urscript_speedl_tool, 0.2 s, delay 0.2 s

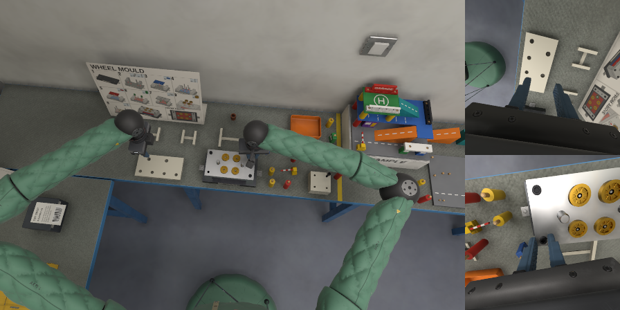R 78 1147 428, 0 100 0, -100 0 -1, 20. L -317 1076 429, 1 100 0, 10 0 99, 42. Base. Camera 1248, 0 94 35, 100 0 0

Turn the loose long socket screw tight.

speedl(in_tool([-0.001, -0.001, 0.001, 0.00, 0.00, -2.11]), a=5) # right
rq_move(209) # right
speedl(in_tool([0.000, 0.000, 0.000, 0.00, 0.00, 0.00]), a=5) # left
rq_move(158) # left
set_base([0.000, 0.000, 0.00])
